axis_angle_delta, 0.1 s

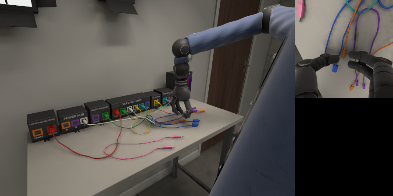R 622 -375 44, -1 -10 -99, 99 -17 1, 22, tips 0 -23 159, 15 21 160, -15 22 160. Base. Camera 82 250 423, 77 -55 -33, -58 -81 0

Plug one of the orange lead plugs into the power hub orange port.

position: 0.1 -2.7 -0.5; rotation: 0.02 0.02 -1.00 3.2; gripper: 2.2; thumb: 0.0 0.0 0.0; index: 0.0 0.0 0.0; middle: 0.0 0.0 0.0
base: 0.0 0.0 0.0
